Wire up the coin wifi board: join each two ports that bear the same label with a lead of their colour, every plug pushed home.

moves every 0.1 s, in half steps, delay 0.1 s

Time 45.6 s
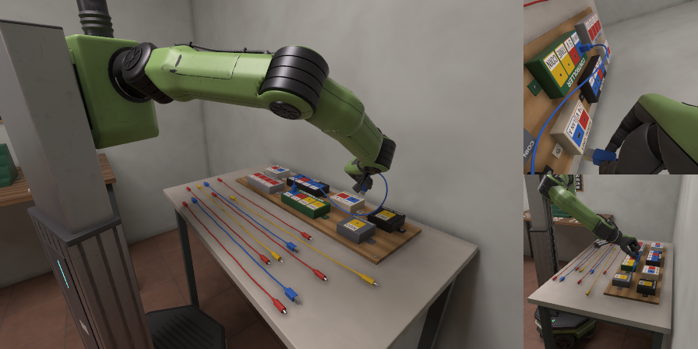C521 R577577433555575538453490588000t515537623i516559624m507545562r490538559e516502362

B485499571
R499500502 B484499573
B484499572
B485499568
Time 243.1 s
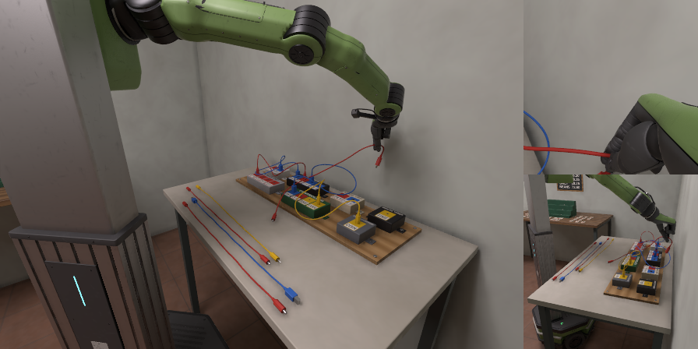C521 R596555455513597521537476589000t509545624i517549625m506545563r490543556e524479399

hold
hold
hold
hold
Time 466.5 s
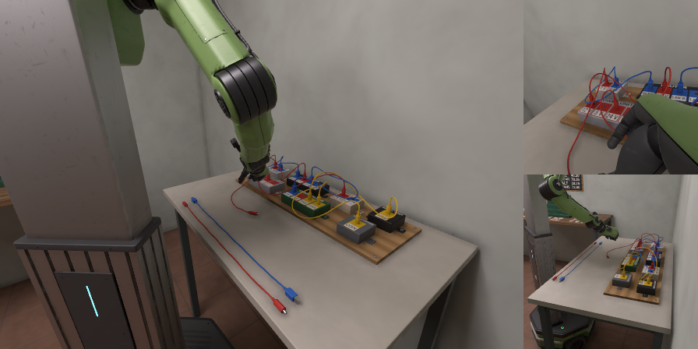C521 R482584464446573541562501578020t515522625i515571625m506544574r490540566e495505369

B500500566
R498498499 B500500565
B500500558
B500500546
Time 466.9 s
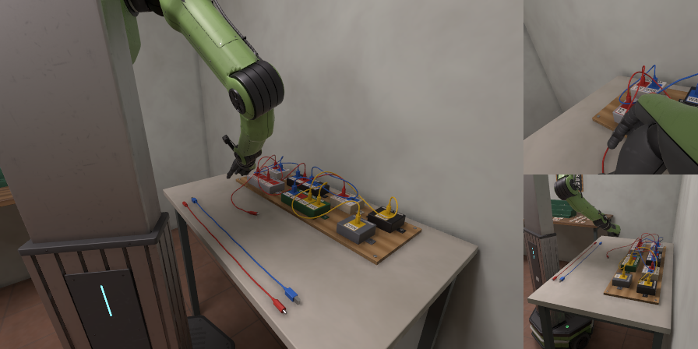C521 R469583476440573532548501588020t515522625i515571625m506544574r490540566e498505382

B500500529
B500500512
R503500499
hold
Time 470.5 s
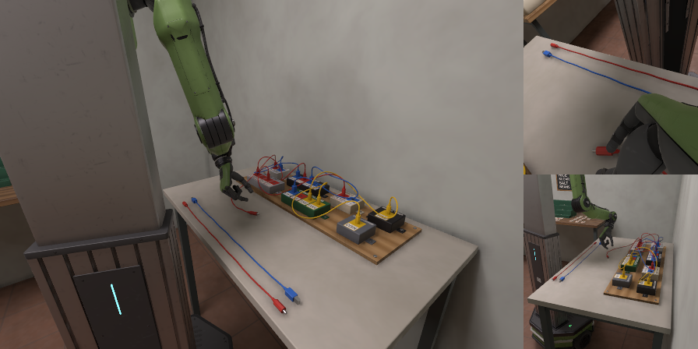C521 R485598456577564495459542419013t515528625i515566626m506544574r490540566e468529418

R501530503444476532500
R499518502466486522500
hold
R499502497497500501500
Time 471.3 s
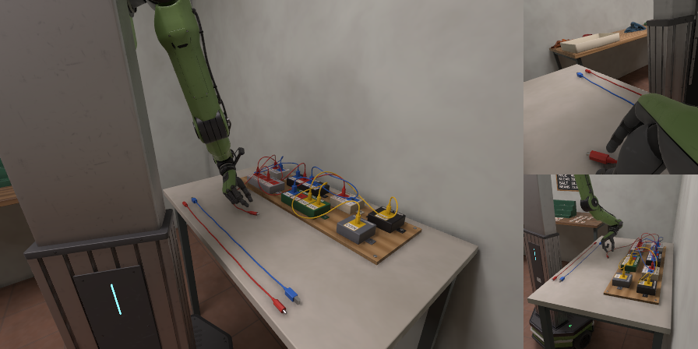C521 R485604456564574480470500405013t515528625i515566626m506544574r490540566e463530434

R507506485
R513512471501498498500
R518518466
R515520472
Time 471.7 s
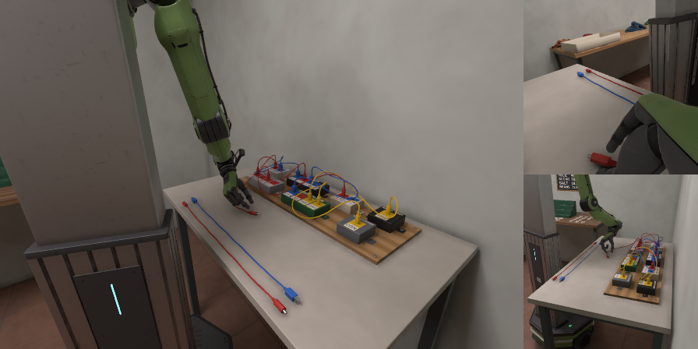C521 R487606454564574480470500405013t515528625i515566626m506544574r490540566e464530432

R509520484
R502520495
R498516499
R497512501502500501500
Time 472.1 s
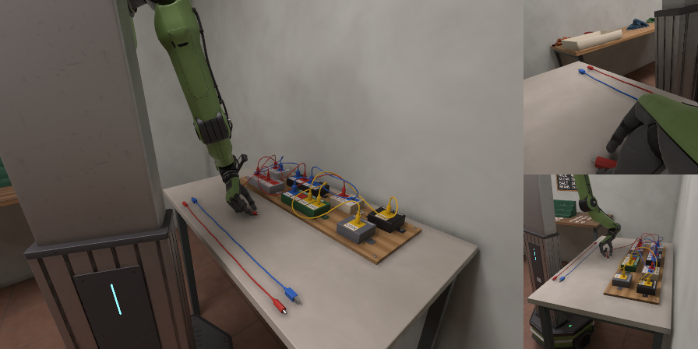C521 R489610450565574480470500404013t515528625i515566626m506544574r490540566e464530431

R499508502
R500506500
R500506500499500502500
Rt499500500
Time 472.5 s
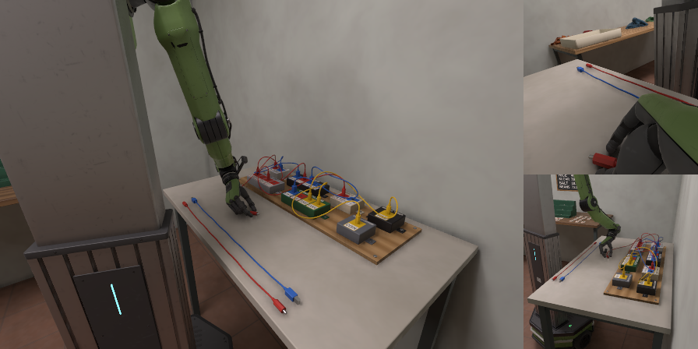C521 R489611450564574480470501405013t516527625i515566626m506544574r490540566e463530432

hold
Ri499501499
Rt499505500i500495500
hold
Rt499506500
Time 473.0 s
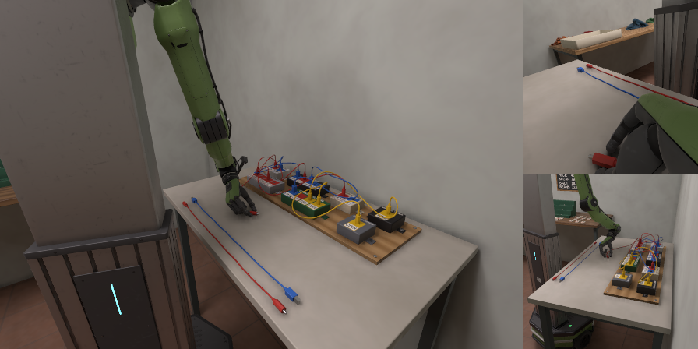C521 R489611450564574480470500405011t516528625i515565626m506544574r490540566e463530432

Rt498506500i500493500
Rt498506499i500492499
Rt499506499i501491499
Rt499506500i501490499
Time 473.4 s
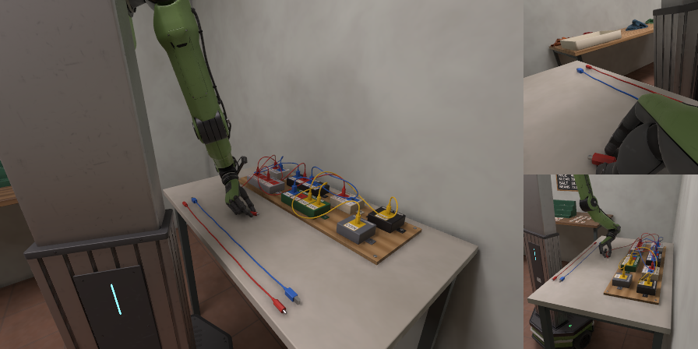C521 R488611449564574479470499405003t516535625i516562627m506544574r490540566e463530432

Rt499503499i500493498
Rt499509496i501487495m500500498r500500498
Rt500515494i503481492m500500497r500500497
Rt501518493i503480492
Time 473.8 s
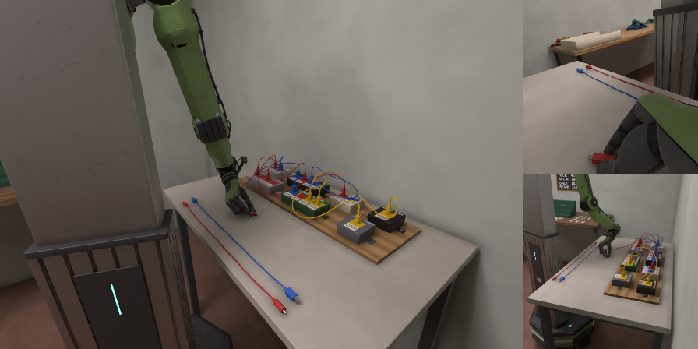C521 R488611449564574479470499405001t516535624i516559626m506544573r490540565e463530432

Rm500500497r500500497
Rt501516494m500500497r500500497
Rm500500497
Ri503482493m500500497r500500497
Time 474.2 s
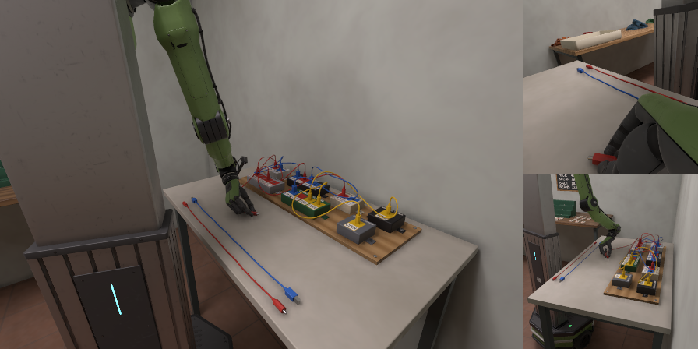C521 R489611449564574480470500405000t516536624i516558626m506544569r490540561e463530432

hold
Rt501517494m500500497r500501497
hold
hold
Ri502489496m500500498r500498500
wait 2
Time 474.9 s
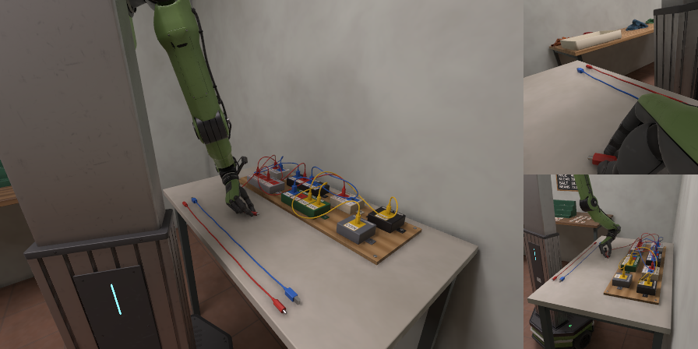C521 R489611450564574480470500405000t516537624i516559626m506544565r490540558e463530433

Rt501515494r500498501
R502504501t501515495i502487496
Ri501491498
hold
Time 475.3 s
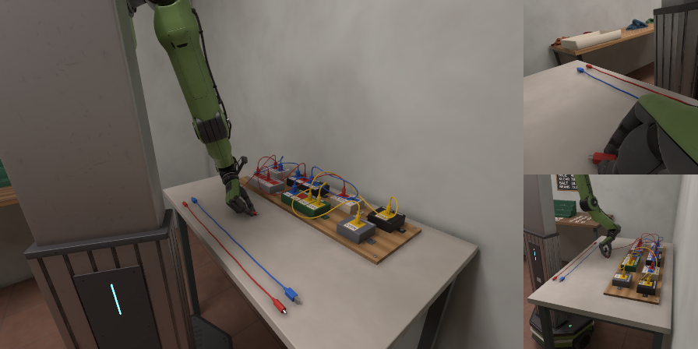C521 R489611450564574480470500405000t516537624i516560626m507544564r490538559e463530433

hold
hold
R501496498
R502486496505498498500
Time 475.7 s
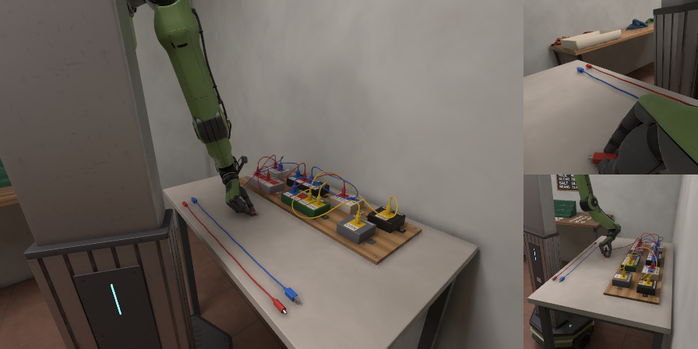C521 R489611450564574480470500404000t516539624i516562627m506544564r490538559e463530432

R502480496520500494500
R500476496538500489500t501512496
R499470493551502490500i501488497
R500462491557504491500
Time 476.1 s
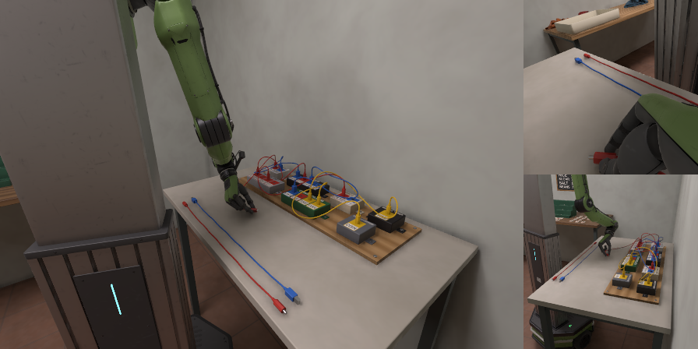C521 R489606450569573498471525408000t515540624i516562627m507544564r490538559e468529416

R505452498565508492500
R513442510571512493500i502489497
R523438526575516495500
R535436544576518497500
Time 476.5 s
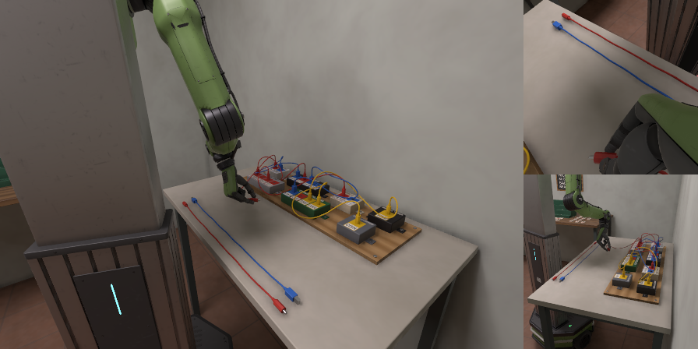C521 R490596452573564523468562429000t515540623i515563627m507544564r490538559e476523400

R545436565576518502500
R553438581576520506500
R556446594572520515500
R557454603568518524500
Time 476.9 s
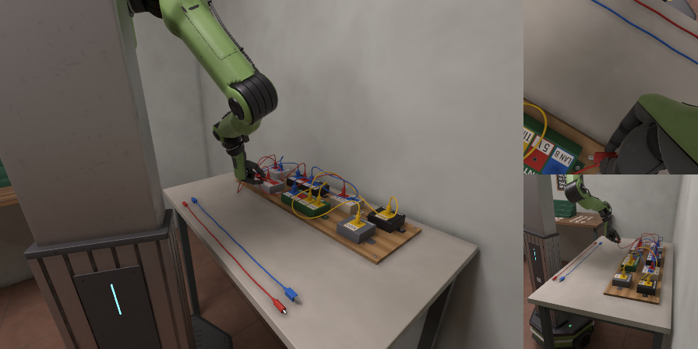C521 R501581469576546546457589484000t515540623i516563627m507544564r490538559e501505396

R549468601561516534500
R539482597552514546500
R530500579542514552500
R522514558532512556500
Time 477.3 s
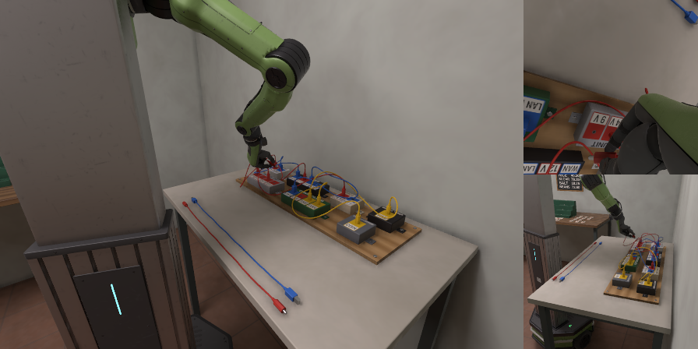C521 R509577489567549556432570522000t515540623i516563627m507544564r490538559e517490408

R517524536525510557500
R513530519522510558500
R510536507520510557500
R507538499523512556500
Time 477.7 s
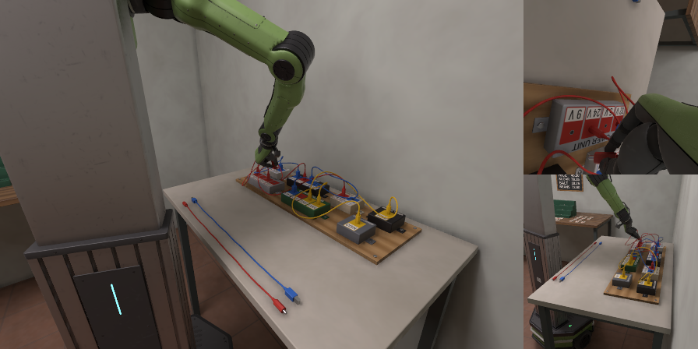C521 R512583495548564560412532537000t515540623i516563627m507544564r490538559e517490410

R503542497526512554500
R501540498527512547500
R498524499518508528500
hold
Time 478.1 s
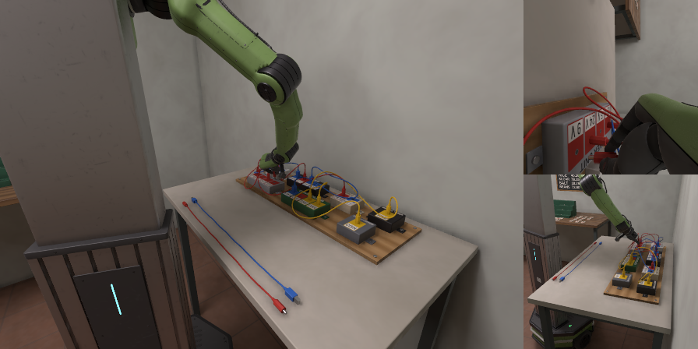C521 R512591494532567567411497546000t515540623i516563627m507544564r490538559e510500408

hold
R500500500500500500500
hold
hold
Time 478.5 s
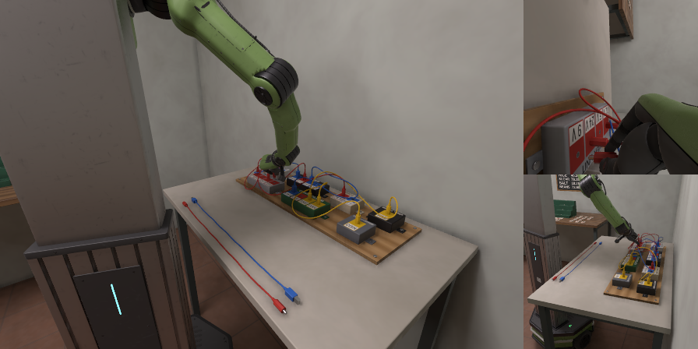C521 R512591494532566568411495546000t515540623i516563627m507544564r490538559e508502408

hold
R501502498504502506500
R502506496506502511500
R499510497506504511500
R497512497506504507500
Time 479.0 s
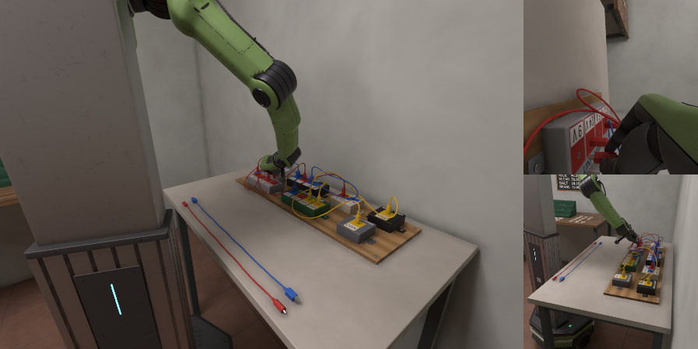C521 R512592494529566569412489547000t515540623i516563627m507544564r490538559e506504409

R498508499
R498504499
hold
hold
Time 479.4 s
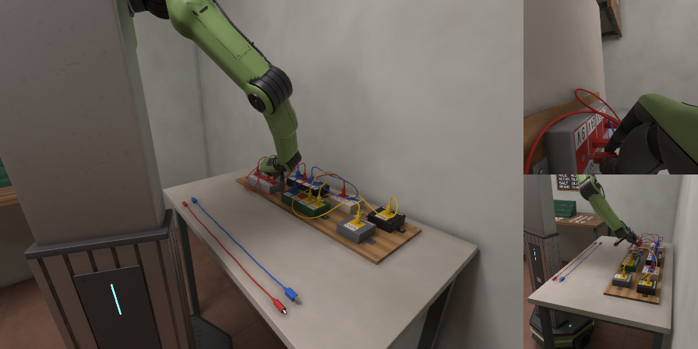C521 R511593494529565570413486548000t515540623i516563627m507544564r490538559e505506409

hold
R500502500500502500500
R500506500
R500508500500504500500
R500508500
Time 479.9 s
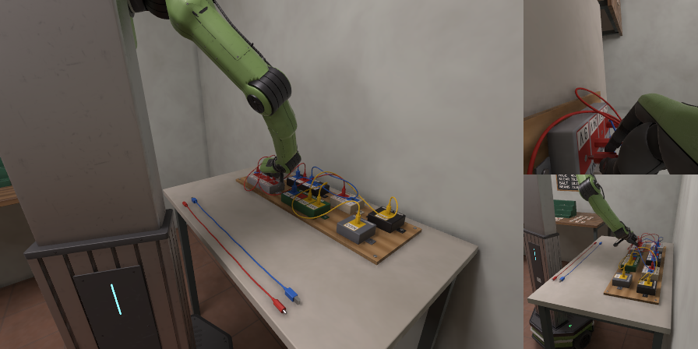C521 R512595494530565570414486549000t515540623i516563627m507544564r490538559e504507409

R499506502500502500500
R499504502500502500500
R501506498
R502506496500502500500
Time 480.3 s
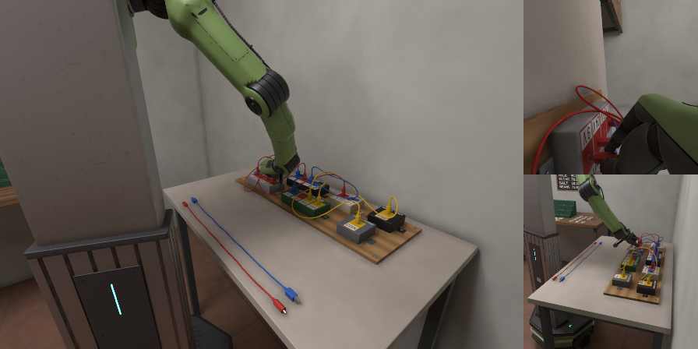C521 R512595494531565569415486550000t515540623i516563627m507544564r490538559e503508409

R503508497
R503508497500502500500
hold
hold
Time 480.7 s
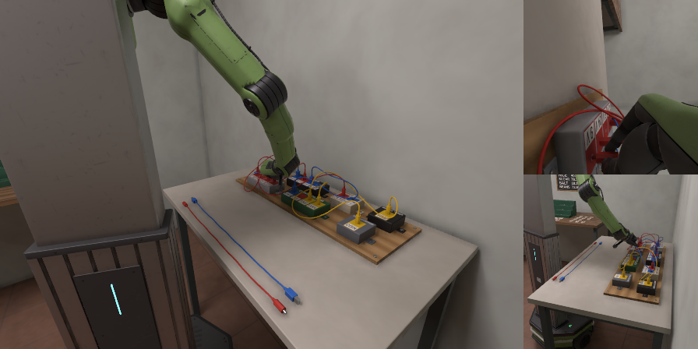C521 R512596493531565570415486551000t513541623i515564627m507544564r490538559e502509410

R503504499498502499500
hold
hold
R503504499
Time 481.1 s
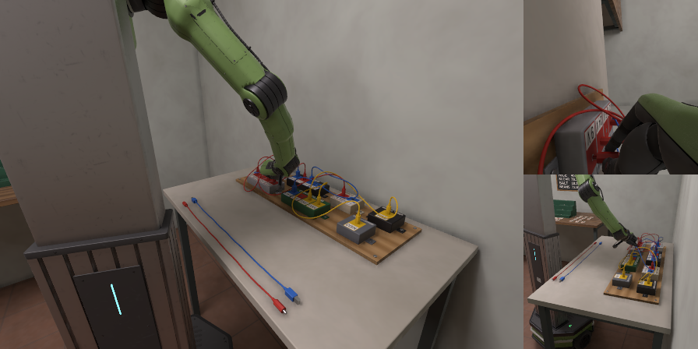C521 R512596493531565569415486551000t513542623i515564627m507544564r490538559e502509410

R504506500
hold
R505506498498502499500
hold
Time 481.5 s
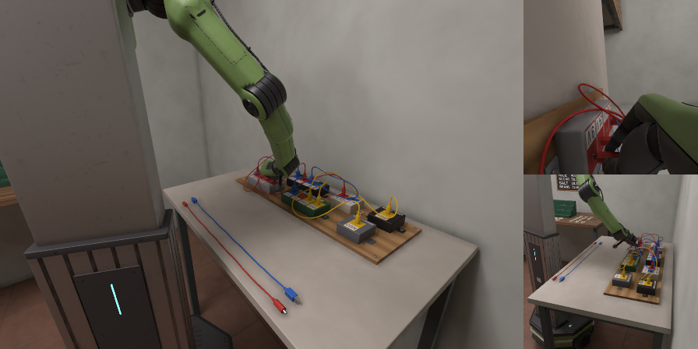C521 R512597494532565569416486552000t512542623i515564627m507544564r490538559e502509410

R503506497
hold
hold
R501500498t503507498i501491498
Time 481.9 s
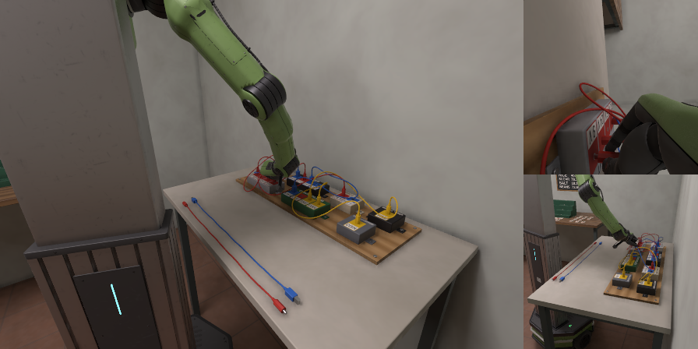C521 R512597494532565569416486552000t513542623i515565627m507544564r490538559e502509410

R500498500500500500500t501502499i500497499
R500498500t500499500i500501500
R500498500498500499500t500498500i500502500
R498492504498498495500t500497500i500503500
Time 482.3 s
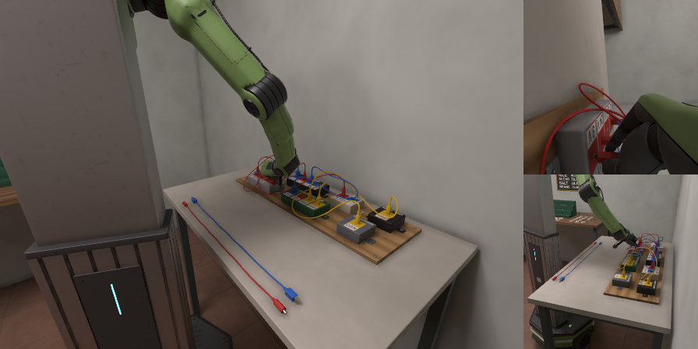C521 R512597494532565569416486552000t512540623i515566627m507544564r490538559e502509410

R499484508496494489500t500496500i499504499
R499480508494494489500t501490501m500499504r500501503
R497482507494494489500t502490501i500501498m500500504r500501504
R495482506496492489500t502492501i500498499m500500504r500502505
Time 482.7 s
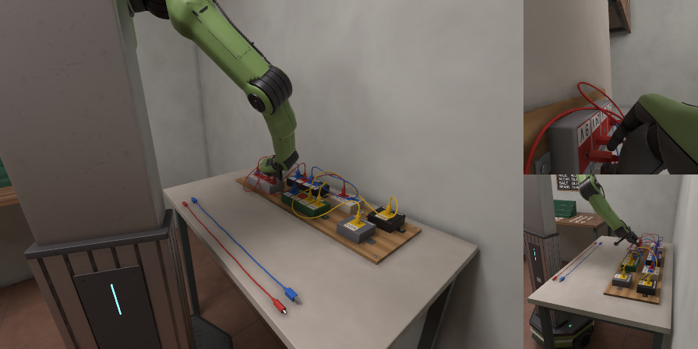C521 R512594495534565568413494549008t513534623i515570627m507543566r490538560e505506409

R492484503496492489500i500497499m500500502r500502504
R495490502t501498501m500500502r500501503
R497496501i500498500m500500502
Rm500500502r500500501
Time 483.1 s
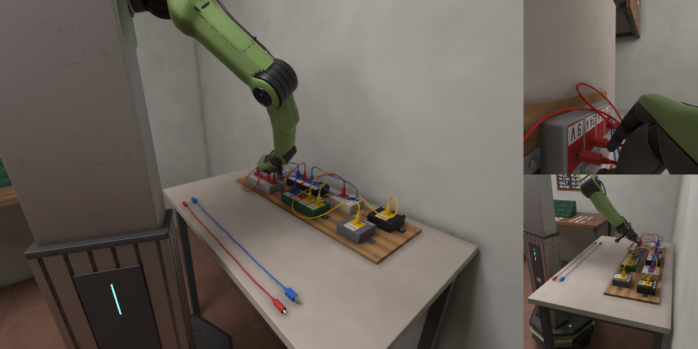C521 R511591496535565568411500546013t514528624i515568625m507543569r490540565e508502408

Rm500500502
Rt500505500i500495500m500500504
R498502504500502500500t500506500i500494500
R496506505500504500500t500506500i501494500
Rt500506500i501493500
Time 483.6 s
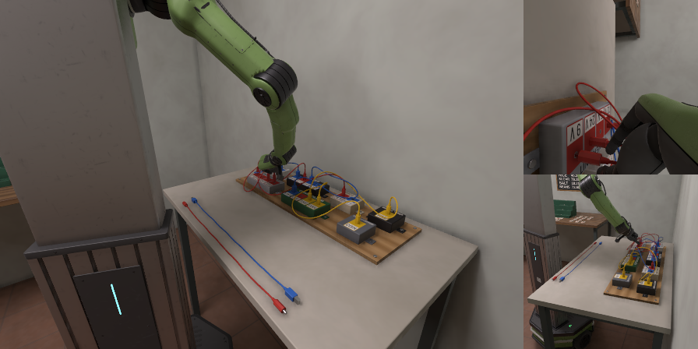C521 R511592496536565567412500547005t515533625i515562626m507543574r490540566e507503408

R499502502t500506500i501494500
Rt501500500i501494500
R500500500i501493499
Rt501503499i500497499
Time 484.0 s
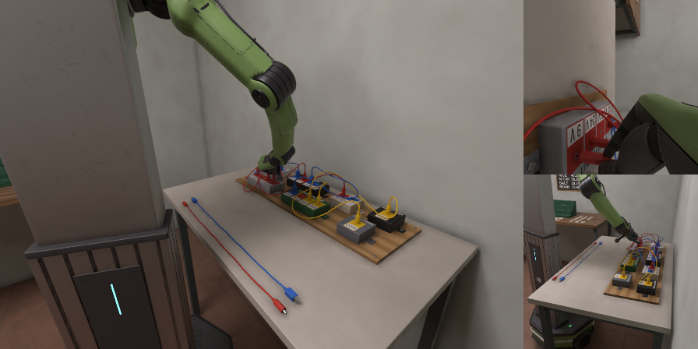C521 R510592497536565567412500547000t515535625i516556626m507543574r490540566e507504408

Rt501511497i501494498m500500499r500500499
Rt501514496i501494497m500500497r500500497
Rt501511497
R500500496i501492497m500500497r500500497
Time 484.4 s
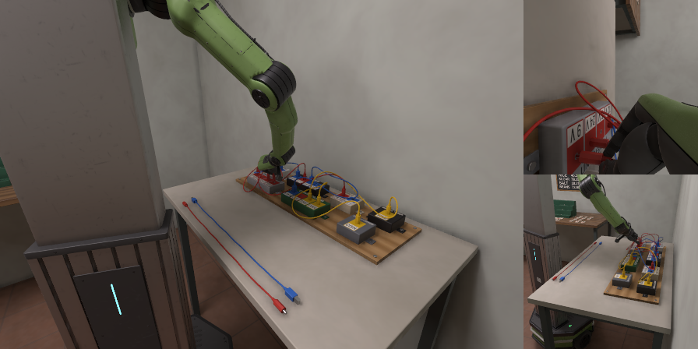C521 R510592497536565567412500547000t514538624i516555626m507544572r490540564e507504408

R501500494500498500500m500500497r500500497
R501502492m500500497
R502506490m500500497r500500497
R502508490t502509497i502490496m500500497r500500497
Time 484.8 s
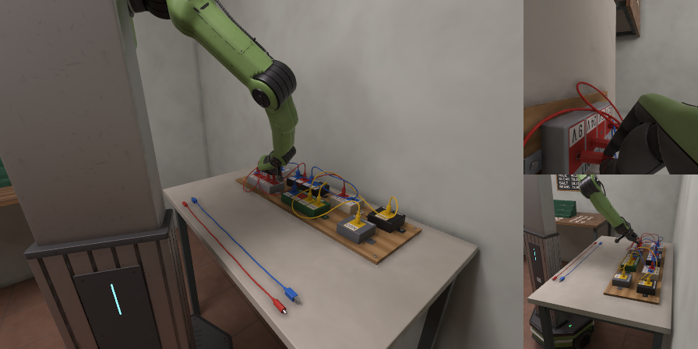C521 R511592496535565568411500546000t514538624i516556626m507544569r490540561e507503408

R505510494498502499500t502511497i502488496m500500497
Rt503513496i503486495m500500497r500501498
R506508496t503514495i503484494m500500497r500501498
Rt503515494i503482493m500501498
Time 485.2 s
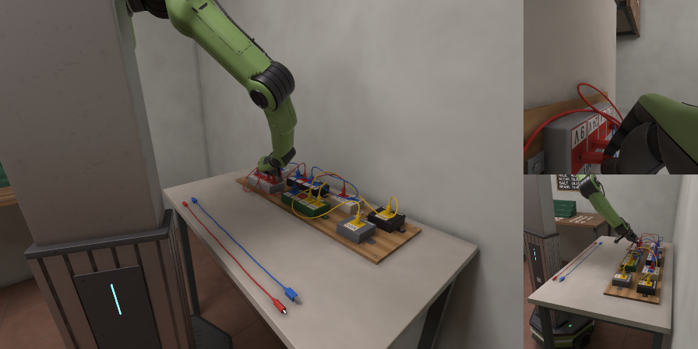C521 R510592495535564568412500547000t513540624i516557626m507544565r490541557e507504408

Rt504516494i503481493m500501498r500501499
hold
R509508495498502499500t504515494r500502499
R511512494
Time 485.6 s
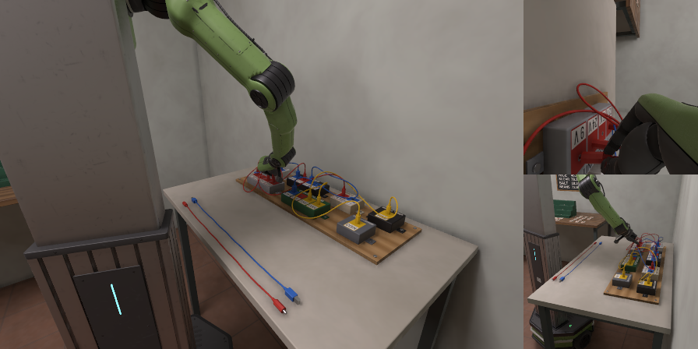C521 R510592495535564568412499547000t514541624i517557626m507545563r490542556e507504408

R515514491
R516516490496504498500
R516516490
R518518489496504498500
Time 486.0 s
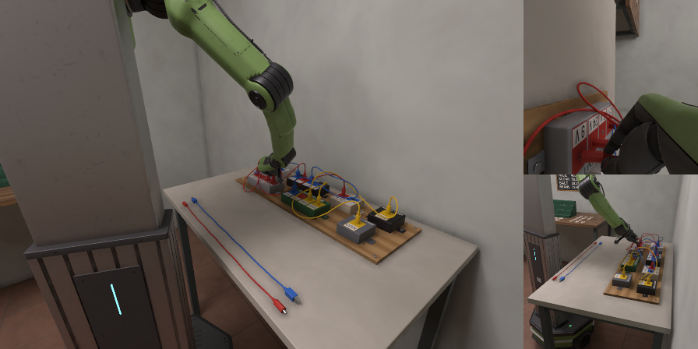C521 R511593495536564568412499547000t514541623i517558626m507545563r490543556e506505408

hold
hold
hold
hold
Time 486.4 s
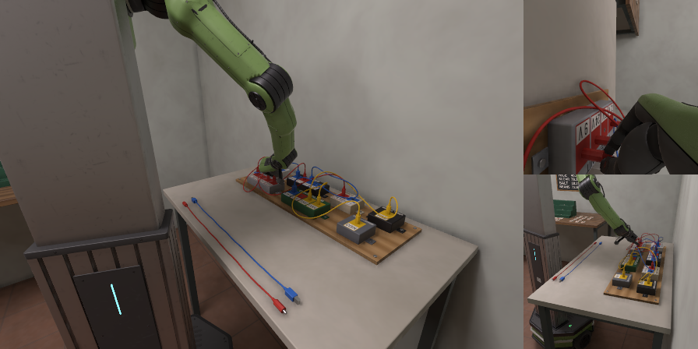C521 R512593495536564568412498548000t515541623i517558626m507545563r490543556e506505409

R502504495498500499500i502480492
R496496500500496500500t502510496i502484494m500500502r500499502
R495492502t501499499i501497497m500500504r500499505
R493488501500496500500t500489500i499508499m499500507r500496507
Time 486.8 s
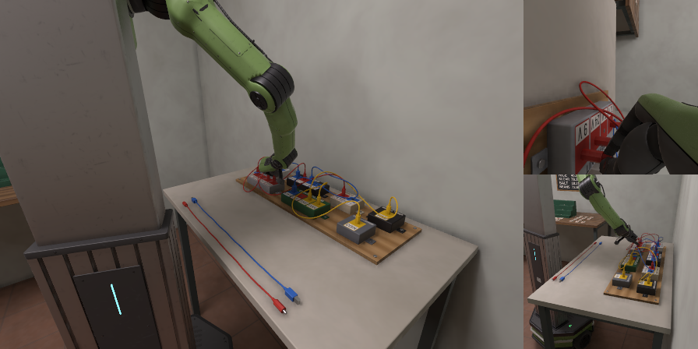C521 R511593495534564569411498546000t516539624i517556626m507545564r490542558e506504408

R491484496500494500500t499488501i498511500m499499509r500498507
R492482490500492500500t499488501i498511501r500499505
R495476487500486500500t500494500i499505500m500499504r500500504
R494464484498482505500t500499500i500501500m500500502r500500502
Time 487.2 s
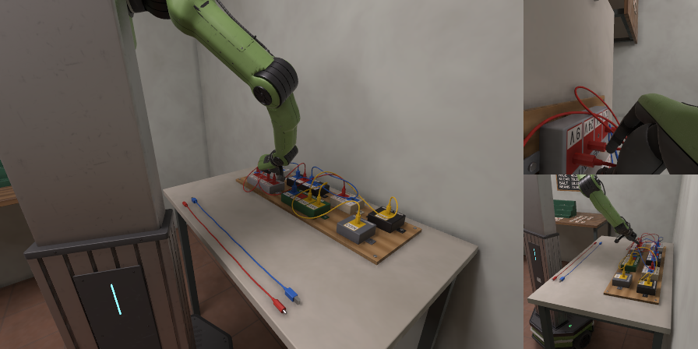C521 R510590494531564570409498542013t515527625i515566625m506544573r490540565e508502407

R483442475490478526500
R461428469479480550500
R427444478477496560500
R396472492479516561500
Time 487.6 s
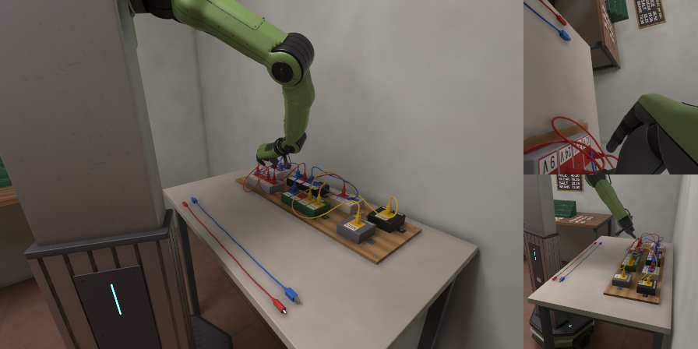C521 R500578488501576564409475532013t515527624i515566625m506544574r490540566e518488409

R382502508481536555500
R381522521485548548500
R383534526483554543500
R384538529479556541500
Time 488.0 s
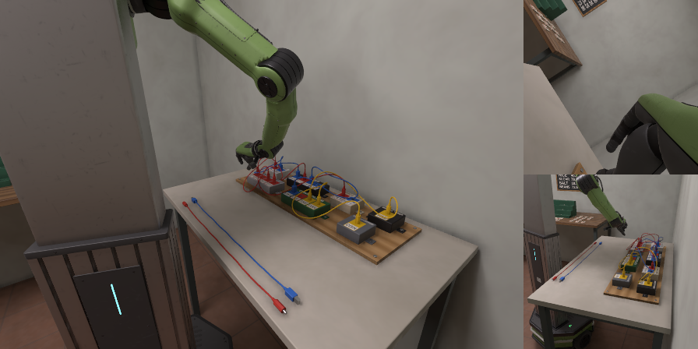C521 R478580491491582557433453557013t515527624i515566625m506544574r490540566e510498402

R387542532477554542500
R388544533476550544500
R390546534473546545500
R392546534470542546500
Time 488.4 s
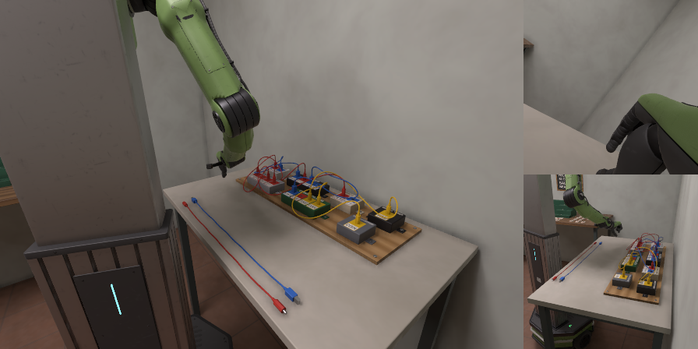C521 R451591498483588545482453586013t515527624i515566625m506544574r490540566e479521397

R391542536469538543500
R398534535470532541500
R435518521479520526500
R476506504
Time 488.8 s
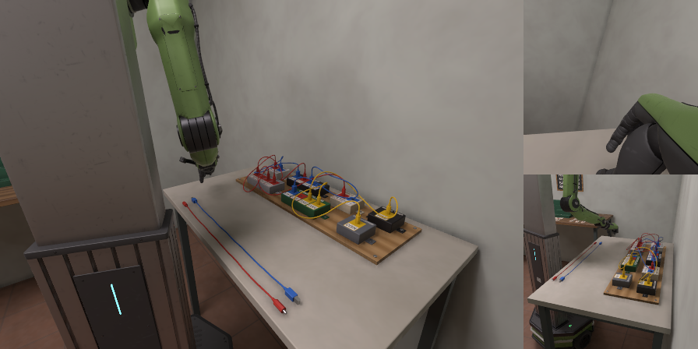C521 R431598504468589533514470594013t515527624i515566625m506544574r490540566e459529403

hold
hold
hold
R499500502
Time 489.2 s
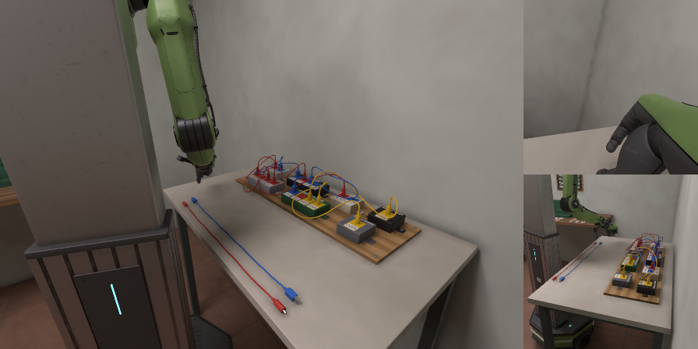C521 R431598504467589532515471595013t515527624i515566625m506544574r490540566e459529403

hold
R501500503
hold
hold
